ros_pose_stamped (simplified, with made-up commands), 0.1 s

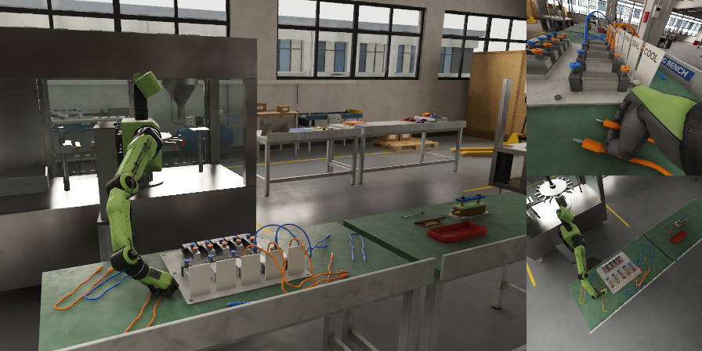R 89 -630 846, 11 38 -92, 96 -28 -1, 9, tips 19 29 107, 18 64 108, 6 43 74, -10 40 66. Base. Camera 37 -2046 1629, 28 93 -24, 96 -28 1
pose: {position: {x: 0.0890, y: -0.6297, z: 0.8462}, orientation: {x: -0.785, y: -0.586, z: -0.159, w: 0.123}}
gripper: {position: 0.0095}
thumb: {thumb_x: 0.0187, thumb_y: 0.0293, thumb_z: 0.1065}
index: {index_x: 0.0176, index_y: 0.0643, index_z: 0.1076}
middle: {middle_x: 0.0061, middle_y: 0.0432, middle_z: 0.0741}
ring: {ring_x: -0.0100, ring_y: 0.0403, ring_z: 0.0659}
base: {forward: 0.0000, left: 0.0000, turn_left: 0.000}

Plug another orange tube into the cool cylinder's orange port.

pose: {position: {x: 0.0888, y: -0.6301, z: 0.8457}, orientation: {x: -0.786, y: -0.585, z: -0.158, w: 0.121}}
gripper: {position: 0.0085}
thumb: {thumb_x: 0.0148, thumb_y: 0.0304, thumb_z: 0.1064}
index: {index_x: 0.0176, index_y: 0.0635, index_z: 0.1085}
middle: {middle_x: 0.0060, middle_y: 0.0437, middle_z: 0.0745}
ring: {ring_x: -0.0099, ring_y: 0.0403, ring_z: 0.0662}
